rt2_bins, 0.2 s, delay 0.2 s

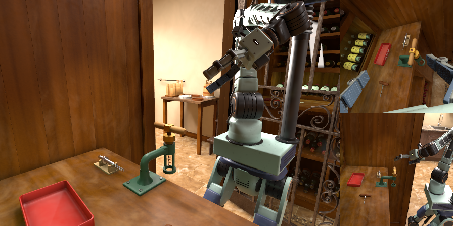R 352 25 288, 59 -54 -60, -80 -49 -35, 138. Base. Camera 821 350 338, -69 -69 -23, -71 71 0

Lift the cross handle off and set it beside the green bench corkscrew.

0 129 122 124 158 117 92 22 128 128 128
